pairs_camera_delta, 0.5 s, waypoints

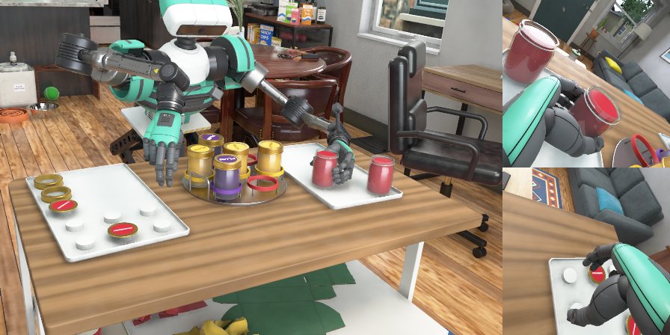R -183 12 1181, -6 93 36, -9 36 -93, 72, tips 15 3 124, 24 90 125, 6 91 125, -10 41 66, -21 39 60. L 202 -2 1436, -71 44 -55, -69 -30 66, 59, tips 16 -10 125, 21 -84 125, 4 -85 125, -13 -84 122, -27 -83 110. Base. Camera 580, 6 -93 -37

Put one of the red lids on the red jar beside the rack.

R: position x=-82 y=+73 z=-64 rotation rx=-0.2 ry=+0.9 rz=+0.1 grip=+1 thumb thumb_x=+0 thumb_y=+0 thumb_z=+0 index index_x=+0 index_y=+0 index_z=+0 middle middle_x=+0 middle_y=+0 middle_z=+0 ring ring_x=+0 ring_y=+0 ring_z=+0 little little_x=+0 little_y=+0 little_z=+0 | L: position x=+1 y=+0 z=+0 rotation rx=+0.0 ry=+0.0 rz=+0.1 grip=-15 thumb thumb_x=+2 thumb_y=-41 thumb_z=-10 index index_x=+0 index_y=+24 index_z=-3 middle middle_x=+0 middle_y=+14 middle_z=-2 ring ring_x=+1 ring_y=+6 ring_z=-1 little little_x=+0 little_y=+3 little_z=+0 | base forward=+0 left=+0 turn_left=+0.0
